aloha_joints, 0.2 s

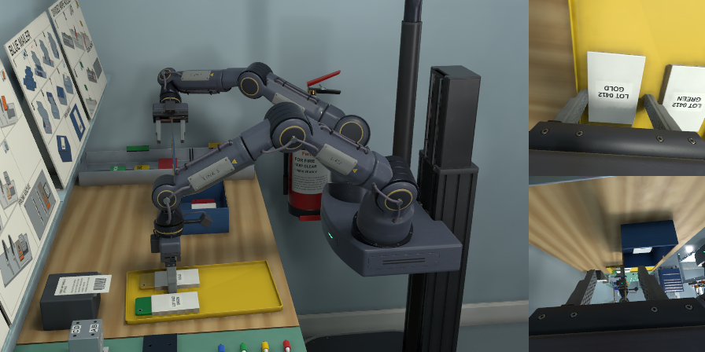R joints 16 58 -33 31 -124 -108 64, 608 -333 950, 3 77 -63, -100 3 -2, 62. L joints 1 55 -9 62 -15 62 2, 614 265 798, 0 0 -100, -1 100 0, 84. Torso joints 437. Base. Camera 585 1734 1641, -12 -92 -37, -99 13 0
[0.013, 0.959, -0.149, 1.084, -0.257, 1.084, 0.032, 0.77, 0.285, 1.015, -0.574, 0.546, -2.170, -1.890, 1.114, 0.56, 0.437, 0.000, 0.000, 0.000]

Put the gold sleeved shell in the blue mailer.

[0.013, 0.960, -0.149, 1.084, -0.257, 1.085, 0.032, 0.70, 0.285, 1.015, -0.574, 0.546, -2.170, -1.890, 1.113, 0.56, 0.437, 0.000, 0.000, 0.000]
